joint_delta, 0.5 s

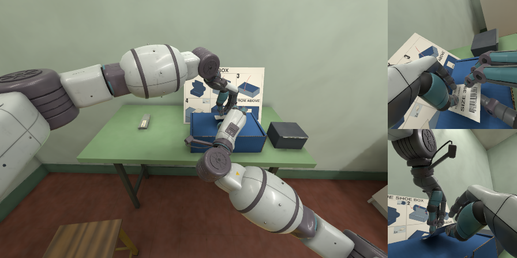R joints 72 29 -54 122 -52 -93 95, 776 -126 931, 91 -16 -38, 23 -58 78, 23, tips 21 36 154, 30 79 154, 5 79 154. L joints 127 22 -87 84 82 -56 11, 856 -116 912, 3 0 -100, -61 79 -2, 15, tips 22 -40 153, 30 -75 154, 5 -76 154. Torso joints 289. Base. Head 2 37. Camera 262 3 1253, 80 3 -60, 3 -100 0

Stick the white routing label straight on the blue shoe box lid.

R496501500496497504506499t500501500i500500500m500501500 L484497496500483512505501t500500500i500499500m500499500 B500500500
